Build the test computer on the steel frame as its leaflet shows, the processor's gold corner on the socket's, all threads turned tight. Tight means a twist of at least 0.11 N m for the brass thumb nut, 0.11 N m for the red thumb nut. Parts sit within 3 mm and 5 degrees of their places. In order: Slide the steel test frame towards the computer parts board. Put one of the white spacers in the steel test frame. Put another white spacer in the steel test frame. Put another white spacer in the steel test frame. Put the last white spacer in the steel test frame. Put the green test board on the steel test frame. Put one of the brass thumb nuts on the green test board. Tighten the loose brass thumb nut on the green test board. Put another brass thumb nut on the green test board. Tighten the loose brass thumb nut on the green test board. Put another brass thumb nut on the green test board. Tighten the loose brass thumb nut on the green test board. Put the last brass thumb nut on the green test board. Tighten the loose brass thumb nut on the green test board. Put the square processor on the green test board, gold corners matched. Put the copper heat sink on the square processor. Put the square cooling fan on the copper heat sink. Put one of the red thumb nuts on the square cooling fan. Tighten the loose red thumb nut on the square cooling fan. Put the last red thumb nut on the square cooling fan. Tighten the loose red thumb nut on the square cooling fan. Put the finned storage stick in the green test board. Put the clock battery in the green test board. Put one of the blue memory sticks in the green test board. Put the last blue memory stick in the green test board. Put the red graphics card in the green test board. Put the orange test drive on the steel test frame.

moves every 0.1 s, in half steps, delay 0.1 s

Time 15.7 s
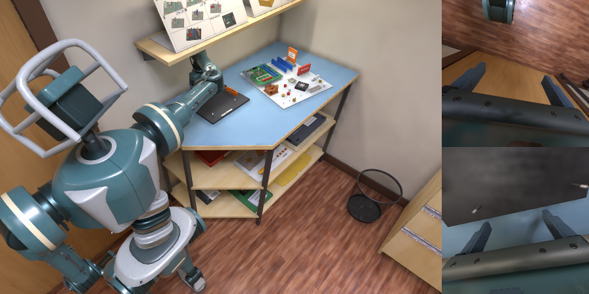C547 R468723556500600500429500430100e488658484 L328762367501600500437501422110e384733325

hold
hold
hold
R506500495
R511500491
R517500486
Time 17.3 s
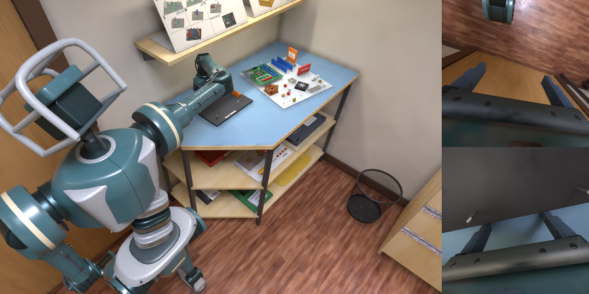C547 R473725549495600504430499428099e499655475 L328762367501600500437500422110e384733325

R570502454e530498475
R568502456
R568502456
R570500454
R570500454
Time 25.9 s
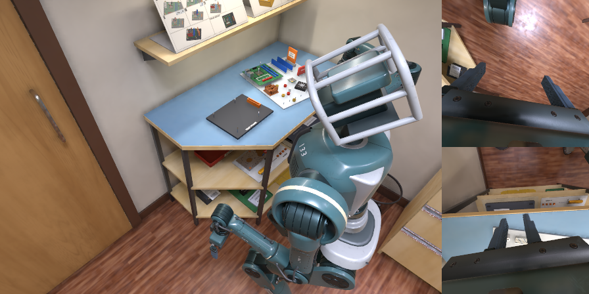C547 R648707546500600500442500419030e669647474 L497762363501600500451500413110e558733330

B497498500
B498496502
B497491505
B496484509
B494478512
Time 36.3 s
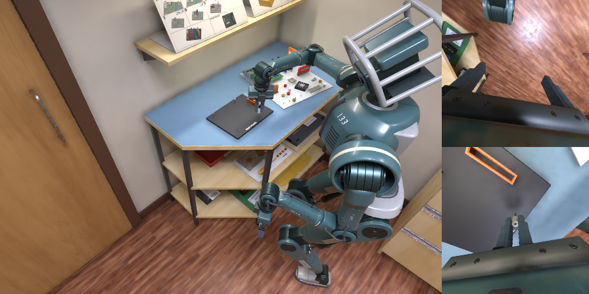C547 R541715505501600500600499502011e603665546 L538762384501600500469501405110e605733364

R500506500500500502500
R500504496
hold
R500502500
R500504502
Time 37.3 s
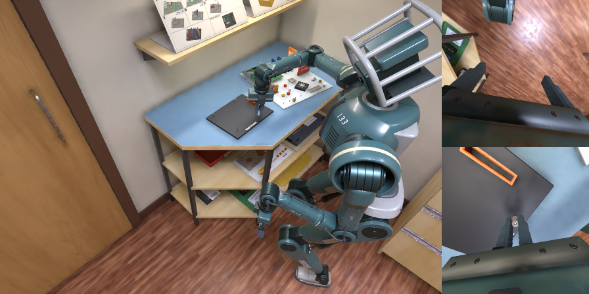C547 R541718505500600500600500502011e604666546 L538762384501600500469501405110e605733364

R500510500
R500510500
R500510500
R500510500
hold
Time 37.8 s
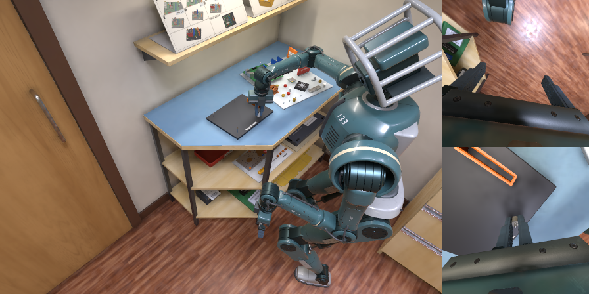C547 R541720505500600500600500502011e604667546 L538762384501600500469501405110e605733364

hold
R500502500500500500510
R500502500500500500508
hold
hold
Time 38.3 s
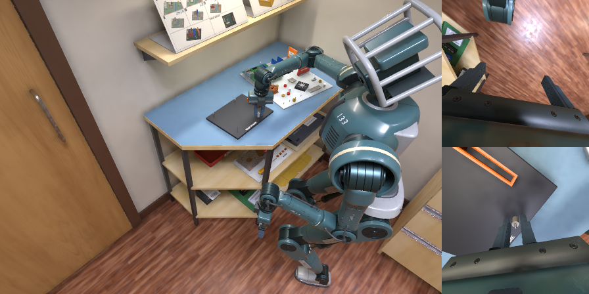C547 R541721505500600500600500502019e604667546 L538762384501600500469501405110e605733364

R500498500
R500482500
R500460500
R505436506
R511422515
R532428545
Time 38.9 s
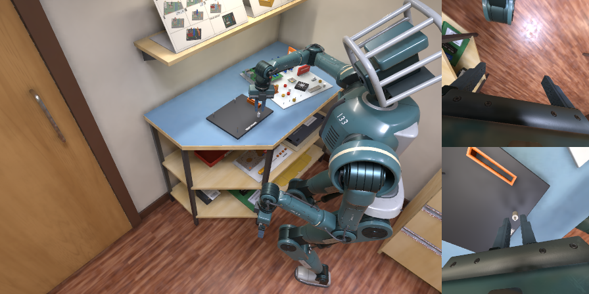C547 R542709506500600500600500502019e605663547 L538762384501600500469501405110e605733364

R553448576500498498505
R569472598
R572490604
R574500606
R574504608500498500500
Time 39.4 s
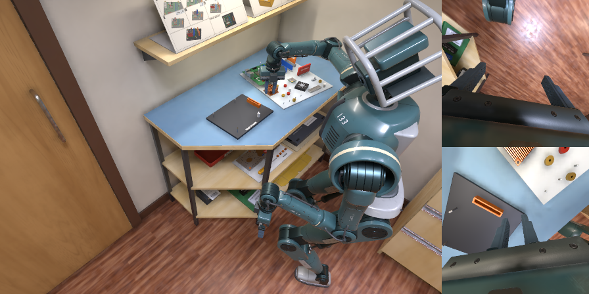C547 R558702530501600500600499503024e629659552 L538762384501600500469501405110e605733364

R574504608
R574504606
R574504606
R574504606
R574504606502498500500
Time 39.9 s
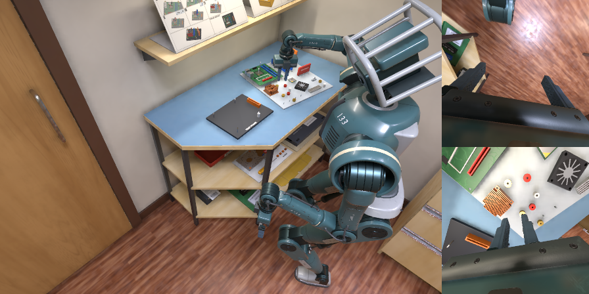C547 R577703558500600499600500503024e652655549 L538762384501600500469501405110e605733364

R574504606
R576504608e535494489
R574504608500498500500e525500492
R574504606e514502495
R574506606
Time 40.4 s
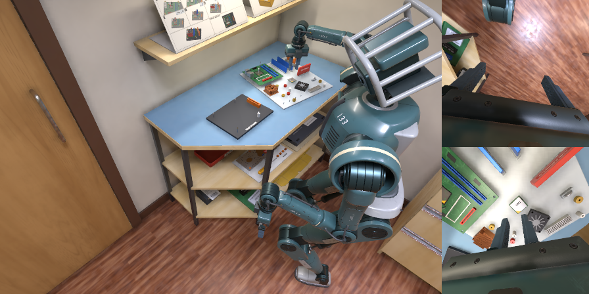C547 R597704586500600499600500505024e660654545 L538762384501600500469501405110e605733364

R572510604
R567516600
R558530583502498500500
R544544564
R526550540
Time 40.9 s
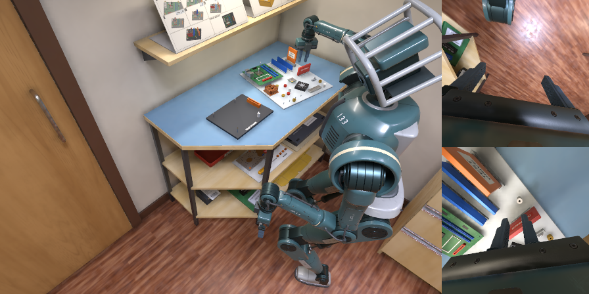C547 R613710609500600499600500506024e656654547 L538762384501600500469501405110e605733364

R510544521
R503528508
hold
hold
hold
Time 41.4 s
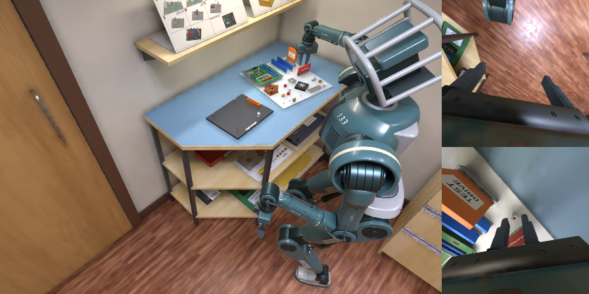C547 R615716611500600500600500506024e655655548 L538762384501600500469501405110e605733364

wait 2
R498514498
R496530498500500498500
R496532498
R498524500
hold
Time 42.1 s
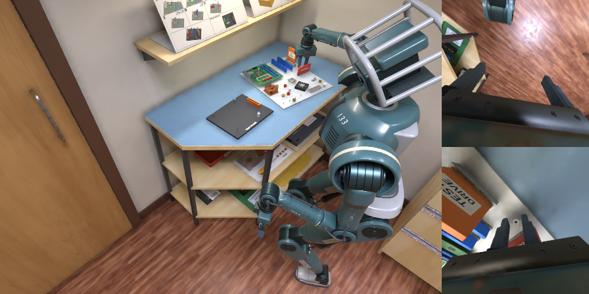C547 R614722611501600500600499506024e654656548 L538762384501600500469501405110e605733364

hold
hold
R500500500500500500482
hold
hold
hold
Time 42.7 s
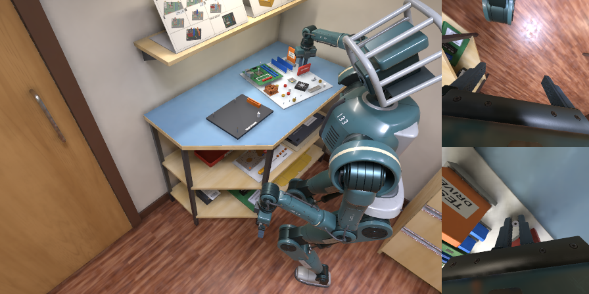C547 R614722611501600500600499506012e653656548 L538762384501600500469501405110e605733364

hold
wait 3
R498482498
R493462495
R476446482500504500500
R455444466500508500500
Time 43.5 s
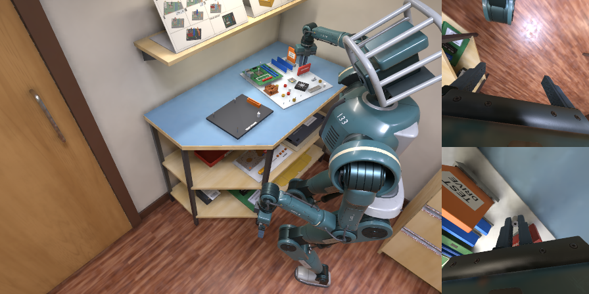C547 R612716610501600500600499505011e654655548 L538762384501600500469501405110e605733364

R431458446500516500500
R411474430498520500500
R400488421498524500500
R398496421500524500500
R396500419500526500500
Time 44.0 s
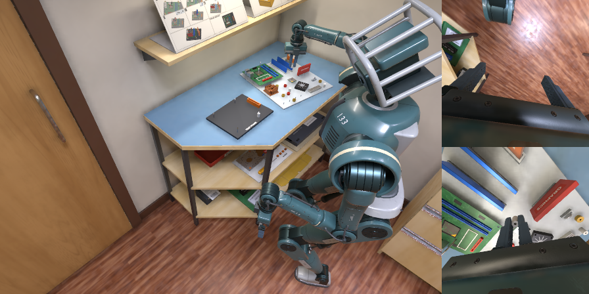C547 R593709594501600500599499489011e653655548 L538762384501600500469500405110e605733364

R398500419498526500500
R396498419498526500500
R396498421500524502500e437508512
R396498419500524502500e429502510
R398498419500526500500e422506503
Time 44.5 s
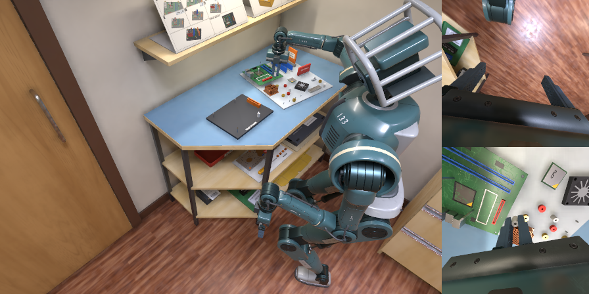C547 R563709571501600500594500466011e636658551 L538762384501600500469500405110e605733364

R398498421500526500500e412512500
R398500419500524500500e409510494
R396498419500524500500e407504488
R398500419498526500500e402504481
R398498421498526502500e399510473
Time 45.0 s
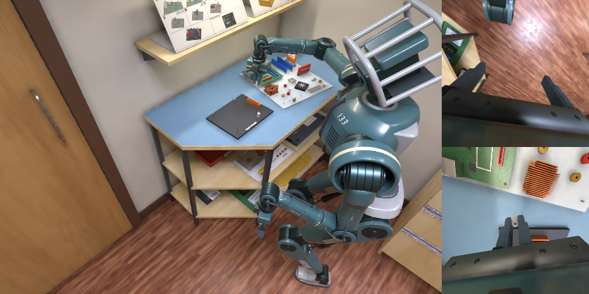C547 R540708552501600500585499448011e617660550 L538762384501600500469500405110e605733364

R401498423500524502500e405506466
R411502432502520500500
R425504443500518500500
R444508457500512502500
R461510469500508502500
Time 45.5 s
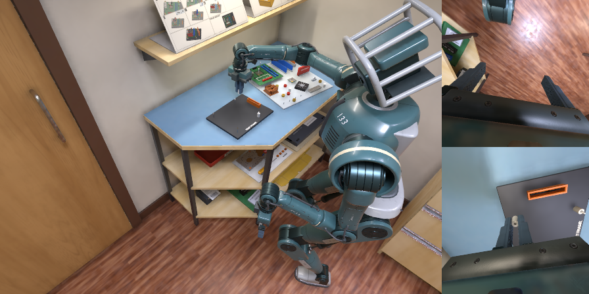C547 R517709534501600500573499432011e592661542 L538762384501600500469500405110e605733364

R480508484
hold
R500500500
hold
R500500500
R500504500
R500508502
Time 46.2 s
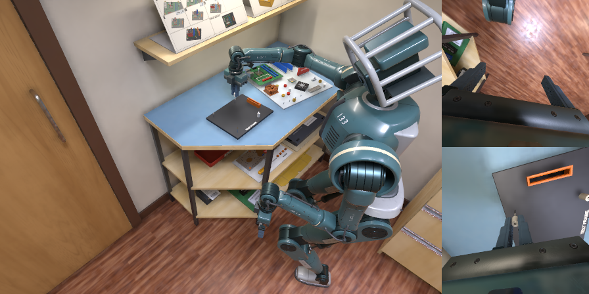C547 R513710531500600500572500431011e588662539 L538762384501600500469501405110e605733364

R500510502
R500512502
R500512500
R500512500
R500512500
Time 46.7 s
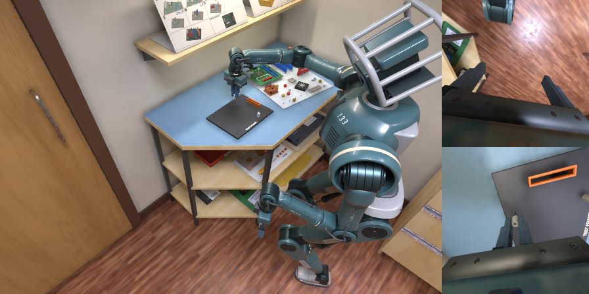C547 R513713532500600500572500431011e588663539 L538762384501600500469501405110e605733364

R500512500
R500510502
R500508502
R500504500
R498504496
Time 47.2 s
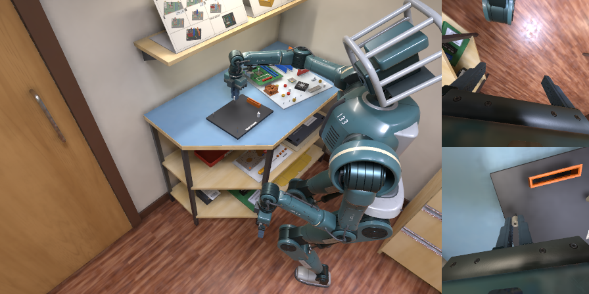C547 R513715532500600500572500431011e588664539 L538762384501600500469501405110e605733364

R498504498
hold
R500504502
R500508500
R500510500
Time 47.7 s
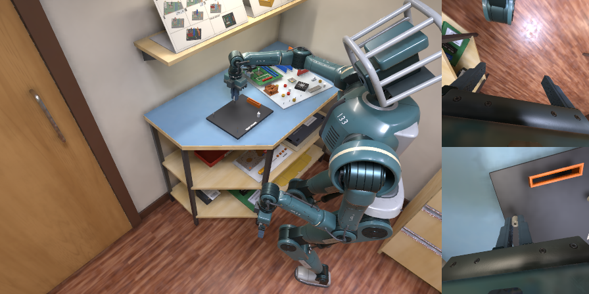C547 R513716532501600500572500431011e588664538 L538762384501600500469501405110e605733364

R500510500
R500510500
R500510500
R500510500
R500510500
